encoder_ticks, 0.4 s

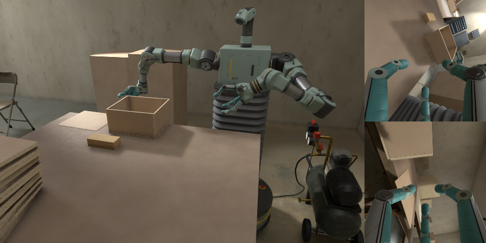R joints 149 82 103 81 -22 -144 -68, 218 -700 94, 100 -3 8, -8 -58 81, 46, tips 0 -31 146, 27 16 146, -27 16 146. L joints 64 29 -53 115 -114 73 -30, 458 -62 183, 7 -85 -53, 4 -53 85, 78, tips 0 47 147, 41 -23 147, -41 -24 147. Torso joints 362. Camera 1561 85 570, -88 -27 -39, -29 96 -1
3744,2977,3215,2974,1794,406,1270,46,0,-31,146,27,16,146,-27,16,146,2780,2372,1439,3354,750,2880,1709,78,0,47,147,41,-23,147,-41,-24,147,362

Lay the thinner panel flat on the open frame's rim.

3802,3150,3321,2724,1655,617,1013,46,0,-32,146,27,15,147,-28,16,147,2779,2373,1440,3354,750,2880,1708,78,0,47,147,41,-23,147,-41,-24,147,362
